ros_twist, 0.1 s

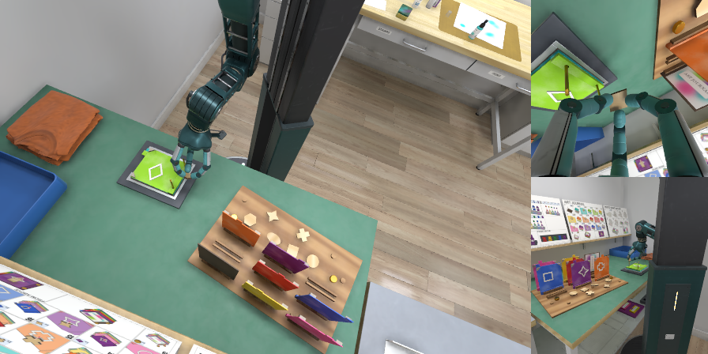R 234 178 124, 33 50 -80, 6 84 54, 20, tips 0 -20 152, 16 9 151, -14 8 150. Base. Camera 215 558 863, -25 -39 -89, -95 26 15

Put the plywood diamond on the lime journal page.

twist: {linear: {x: 0.074, y: -0.047, z: 0.031}, angular: {x: -0.28, y: -0.08, z: 0.59}}
gripper: {position: 0.005}
thumb: {thumb_x: 0.000, thumb_y: 0.000, thumb_z: 0.000}
index: {index_x: 0.000, index_y: 0.000, index_z: 0.000}
middle: {middle_x: 0.000, middle_y: 0.000, middle_z: 0.000}
cmd_vel: {linear: {x: 0.000, y: 0.000}, angular: {z: 0.00}}
